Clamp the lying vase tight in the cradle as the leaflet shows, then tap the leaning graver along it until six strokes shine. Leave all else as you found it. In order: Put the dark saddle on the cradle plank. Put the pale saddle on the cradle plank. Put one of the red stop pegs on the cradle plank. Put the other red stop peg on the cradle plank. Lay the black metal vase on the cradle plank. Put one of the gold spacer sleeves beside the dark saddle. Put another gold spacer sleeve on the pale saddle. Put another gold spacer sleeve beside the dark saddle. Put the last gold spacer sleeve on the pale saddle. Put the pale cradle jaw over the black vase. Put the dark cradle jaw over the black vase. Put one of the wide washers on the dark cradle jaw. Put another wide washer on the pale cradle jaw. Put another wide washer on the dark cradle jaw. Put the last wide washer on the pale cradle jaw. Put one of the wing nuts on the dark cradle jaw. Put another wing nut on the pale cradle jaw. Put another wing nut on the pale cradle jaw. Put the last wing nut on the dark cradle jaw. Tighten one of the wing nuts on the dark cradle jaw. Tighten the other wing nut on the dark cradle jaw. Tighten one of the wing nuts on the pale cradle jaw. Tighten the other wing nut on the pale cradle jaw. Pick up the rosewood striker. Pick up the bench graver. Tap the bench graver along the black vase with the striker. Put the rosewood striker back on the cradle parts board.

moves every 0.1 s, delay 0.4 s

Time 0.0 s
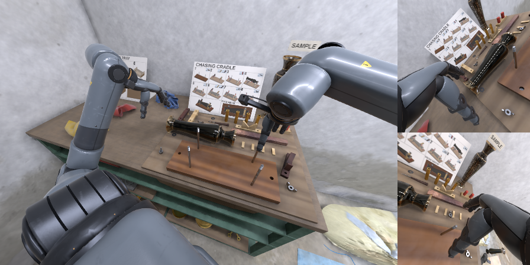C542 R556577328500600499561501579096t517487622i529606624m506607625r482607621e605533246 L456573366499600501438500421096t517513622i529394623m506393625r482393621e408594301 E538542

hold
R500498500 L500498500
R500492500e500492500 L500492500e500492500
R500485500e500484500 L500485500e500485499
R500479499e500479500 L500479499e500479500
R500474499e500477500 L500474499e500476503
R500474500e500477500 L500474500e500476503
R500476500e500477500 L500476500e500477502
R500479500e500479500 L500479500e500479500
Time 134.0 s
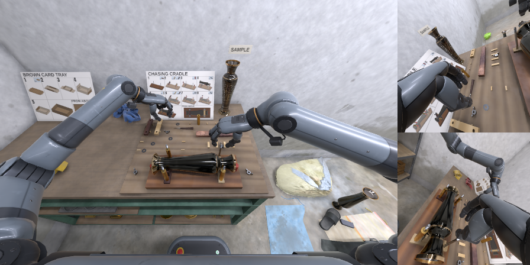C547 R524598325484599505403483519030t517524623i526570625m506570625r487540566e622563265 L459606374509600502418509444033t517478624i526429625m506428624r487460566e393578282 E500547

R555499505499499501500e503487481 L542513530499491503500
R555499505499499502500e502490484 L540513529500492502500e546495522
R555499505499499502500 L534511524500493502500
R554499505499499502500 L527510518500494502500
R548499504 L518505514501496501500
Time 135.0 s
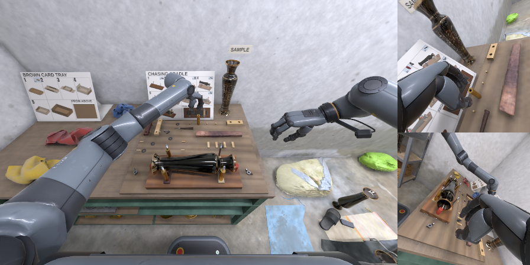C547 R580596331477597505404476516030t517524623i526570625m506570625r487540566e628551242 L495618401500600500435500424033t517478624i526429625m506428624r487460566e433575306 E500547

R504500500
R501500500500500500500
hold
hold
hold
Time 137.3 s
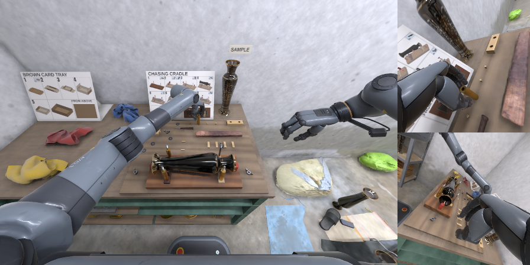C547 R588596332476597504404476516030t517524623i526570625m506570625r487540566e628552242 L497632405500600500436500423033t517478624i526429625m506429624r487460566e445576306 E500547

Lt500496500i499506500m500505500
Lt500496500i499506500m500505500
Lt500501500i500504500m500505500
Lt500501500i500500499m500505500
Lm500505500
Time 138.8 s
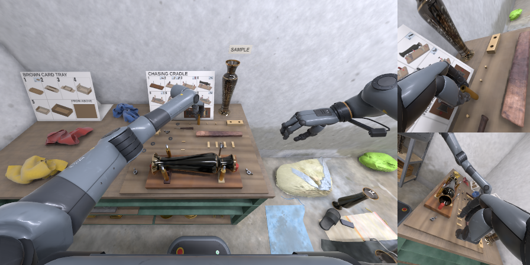C547 R588596332476597504404476516030t517524623i526570625m506570625r487540566e628552242 L497632405500600500437500423006t516466623i525439625m506449622r487460564e445576306 E500547

hold
L500498500r500499498
L500490500
L500480499
L500471497r500499499
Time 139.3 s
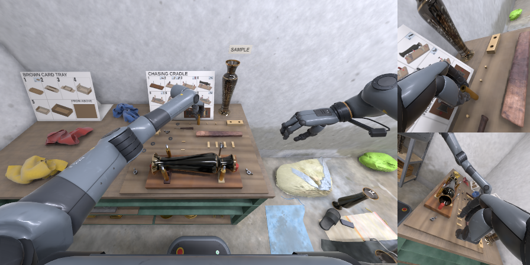C547 R588596332476597504404476516030t517524623i526570625m506570625r487540566e628552242 L497632405500600500437500423006t516466623i525440625m506449622r487460560e445576306 E500547

L502467492500502500500t503487496i499511497
L506467480500507500500t503485495i499512496m500502499r500499499e477497498
L509470468501513500500t504483495i499513496m500503499e472500497
L512473459501516499500t504483494i499514495
L514475454500517499500t504482494i499515495m500504499
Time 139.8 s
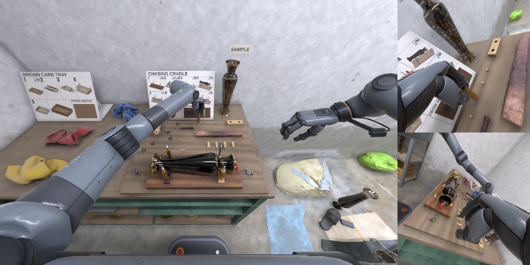C547 R588596332476597504404476516030t517524623i526570625m506570625r487540566e628552242 L497625405500600500437500423005t516466623i525440625m506450622r487458558e442575307 E500547

L515476452499517500500i499516494m500503499
L516477452499517500500
L516477453500517499500
L516477453500518499500
L515477453499518499500
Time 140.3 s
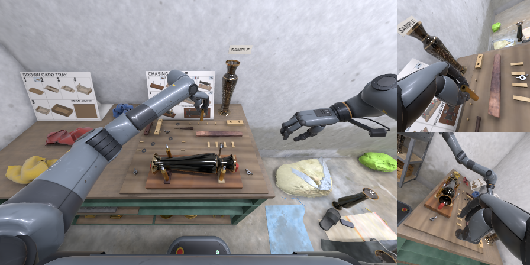C547 R588596332476597504404476516030t517524623i526570625m506570625r487540566e628552242 L503610388501600502421502438004t516465623i525439625m506451622r486457557e429576304 E500547

L515477453499517500500
L516477452500517500500e497495501
L516477453500517499500i499517494m500500499e499494502
L515481455499518499500
L514487458499517499500
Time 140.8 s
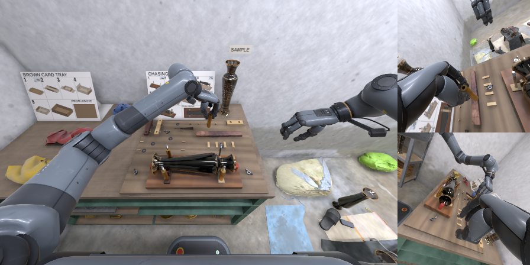C547 R588596332476597504404476516030t517524623i526570625m506570625r487540566e628552242 L512597363503600501406503465003t516465623i525439625m506452622r486457557e422577302 E500547

L510500471499511500500
L505511486
L503513495
L501510499m500500501
L500504500
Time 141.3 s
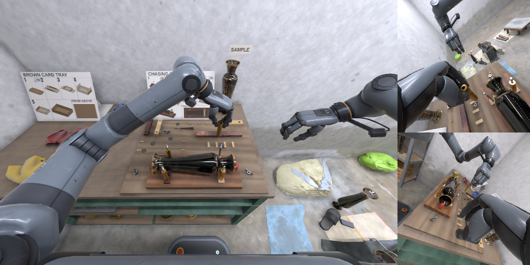C547 R588596332476597504404476516030t517524623i526570625m506570625r487540566e628552242 L520587339504600501400504496003t516465623i525439625m506452622r486457557e422575303 E500547

hold
hold
hold
hold
L500500501499500499500
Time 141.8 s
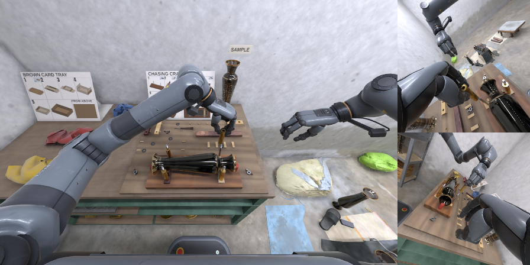C547 R588596332476597504404476516030t517524623i526570625m506570625r487540566e628552242 L522592335504600500400504499003t516465623i525439626m506451622r486457557e422578302 E500547

L501502501497500498500
L502503502496500497500t505483494i498518493
L502503502496500497500
L501503502496500498500
L500504501
L500504500
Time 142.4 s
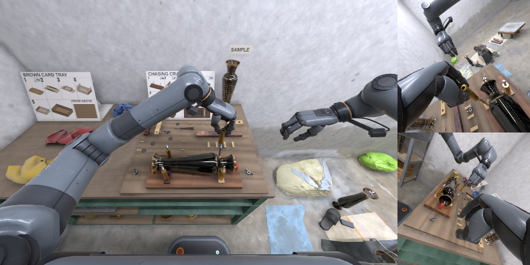C547 R588596332476597504404476516030t517524623i526570625m506570625r487540566e628552242 L522592336505600498400505499003t516465623i525439626m506451623r486457557e422578302 E500547

L500504500
L500504500
L500505500
L500505500
L500505500
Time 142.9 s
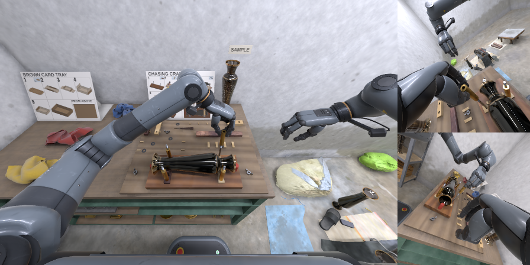C547 R588596332476597504404476516030t517524623i526570625m506570625r487540566e628552242 L523594336508599493400508499003t516465623i525439626m506451623r486457557e423580301 E500547

L499503499
L499501499
L500500500
hold
hold
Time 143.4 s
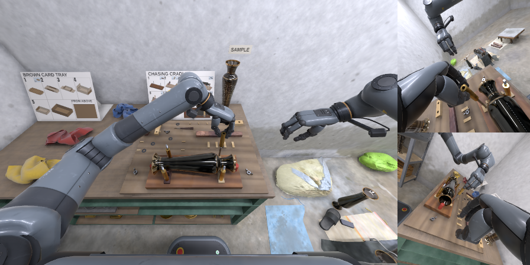C547 R588596332476597504404476516030t517524623i526570625m506570625r487540566e628552242 L523597336508599493400508499003t516465623i525439625m506451623r486457557e423581300 E500547

L500506500
L500515500m500499501
L500524500
L500529500
L500531500
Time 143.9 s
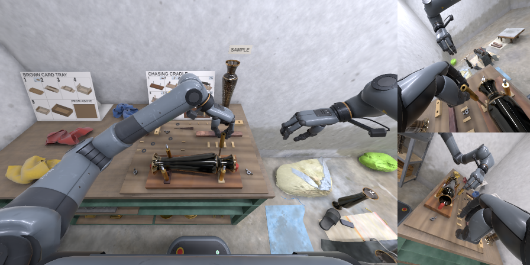C547 R588596332476597504404476516030t517524623i526570625m506570625r487540566e628552242 L523598336508599493400508499003t516465623i525439625m506451623r486457557e422582300 E500547

L500530499
L500525500
L500521500
L500515500
L500510500
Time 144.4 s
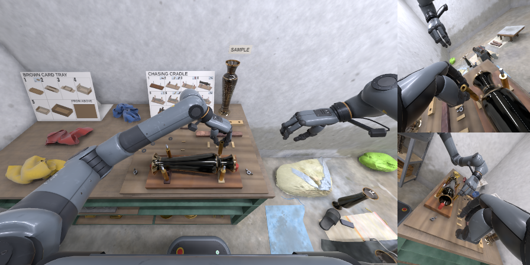C547 R588596332476597504404476516030t517524623i526570625m506570625r487540566e628552242 L523612336508599493400508499004t517465623i525439626m506451623r486457557e422587297 E500547

L500507500
L500505500t504484495
hold
hold
L500500500
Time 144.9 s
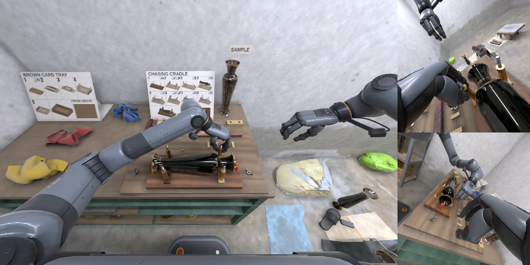C547 R588596332476597504404476516030t517524623i526570625m506570625r487540566e628552242 L523621336508599493400508499004t517465623i525439625m506451623r486457557e422591294 E500547

hold
Lt503487496i499514495
Lt501496499i500505499
L500499500t500501500i500499500
L500498500t500501500i500499500m500498500
Lt500502500i500498500m500497500
L500498500t500502500i500498500m500497500
L500497500t500505499i500495499m500492500r500501502
L499492500t500510500i501492499m500484501r500501505
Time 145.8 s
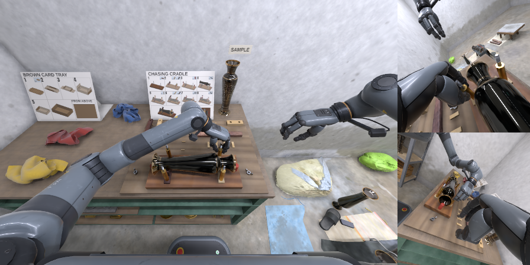C547 R588596332476597504404476516030t517524623i526570625m506570625r487540566e628552242 L523622336508599493400508499006t516467624i525438626m506451623r486457557e422591294 E500547

L499484500t500510500i501492499m500483501r500501505
L499472499t500506500m500487501r500501506
L498464500i500498500r500501505
L487466507501500500500r500501504
L475477514502500500500m500499500
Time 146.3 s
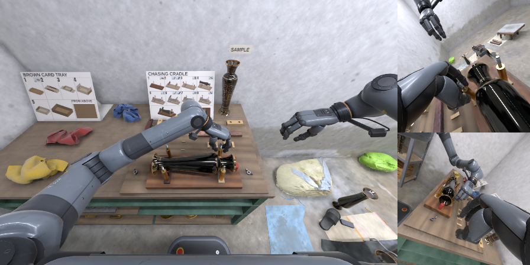C547 R588596332476597504404476516030t517524623i526570625m506570625r487540566e628552242 L523620336508599493400508499018t516472623i525433625m506442623r487458559e422590295 E500547

L464493521502500501500r500500501
L458506525502500501500
L456512527503500501500
L456512527503500501500
L456512527503500502500
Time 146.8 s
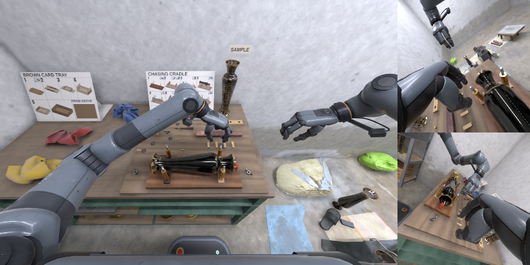C547 R588596332476597504404476516030t517524623i526570625m506570625r487540566e628552242 L517605340508600495400508499033t516478623i526428625m506429624r487460566e418585297 E500547

L456512526503500502500
L456512526504500501500
L456511527504500501500e488494495
L456511526503500501500e491493498
L456511527503500501500e494494499
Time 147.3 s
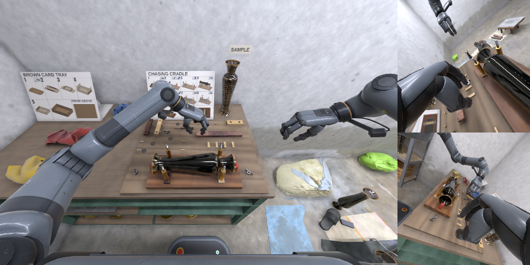C547 R588596332476597504404476516030t517524623i526570625m506570625r487540566e628552242 L494610354506600500400506499034t516478623i526428625m506428624r487460566e409583293 E500547

L456512527503500501500
L457512526504500502500
L457512526504500502500
L457512527504500501500
L459512525503500501500
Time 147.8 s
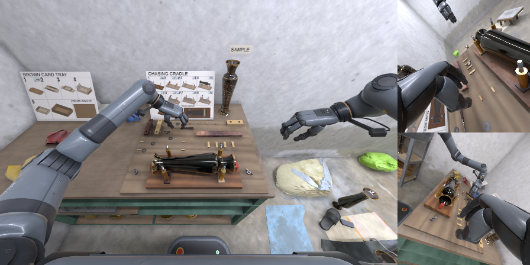C547 R588596332476597504404476516030t517524623i526570625m506570625r487540566e628552242 L470616368504600506400504500034t516478623i526428625m506428624r487460566e404581290 E500547

L463512522503500501500
L474514516
L487515509502499501500
L495513504
L498508501
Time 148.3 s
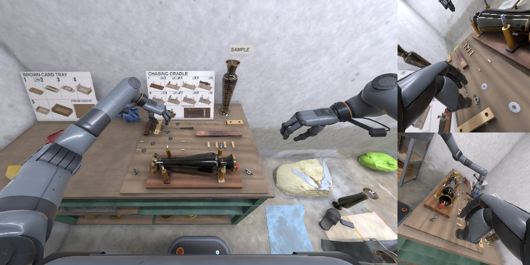C547 R588596332476597504404476516030t517524623i526570625m506570625r487540566e628552242 L446623382502599512400502500034t516478623i526428625m506428624r487460566e406578293 E500547

L500504500
hold
hold
hold
hold
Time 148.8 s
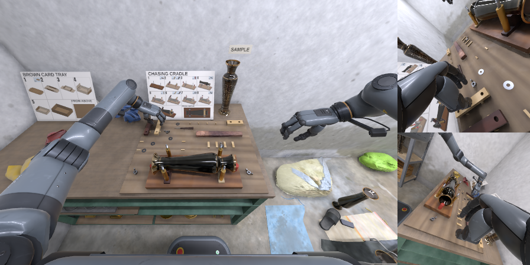C547 R588596332476597504404476516030t517524623i526570625m506570625r487540566e628552242 L438629386501599514400501499034t516478623i526428625m506428624r487460566e409577295 E500547

L497506499
L496512498
L495519497
L495522497
L497520498500501500500
L499515500
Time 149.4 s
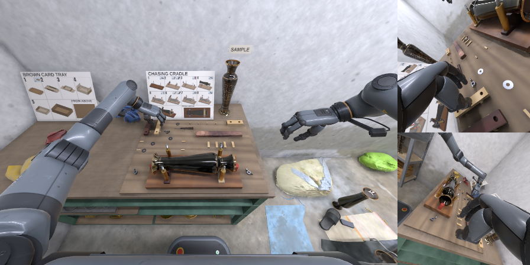C547 R588596332476597504404476516030t517524623i526570625m506570625r487540566e628552242 L438630386500599514400500499034t516478623i526428625m506428624r487460566e409578295 E500547

L500510500
L500506500
hold
hold
hold
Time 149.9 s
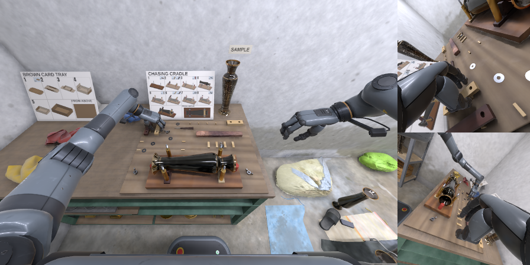C547 R588596332476597504404476516030t517524623i526570625m506570625r487540566e628552242 L436640385500599514400500500034t516478623i526428625m506428624r487460566e411581295 E500547

Lt501496500i499505500m500505500
hold
Li499506500m500505500
Lt500497501i499506500m500505500
Li499506500m500505500
Lt500497500i499506500m500505500
